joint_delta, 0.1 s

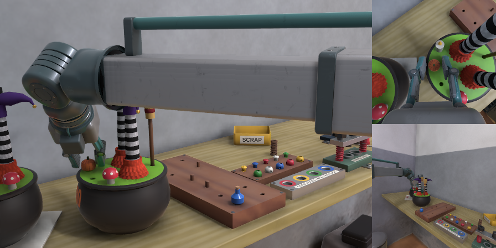R joints -26 90 240 239 -37 -72 -112, 1014 323 905, 53 -39 -76, -59 -81 0, 34. Torso joints 586. Camera 315 629 1152, 77 -59 -24, -61 -79 -3

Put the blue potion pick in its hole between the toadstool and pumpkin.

R485512489489499483503500
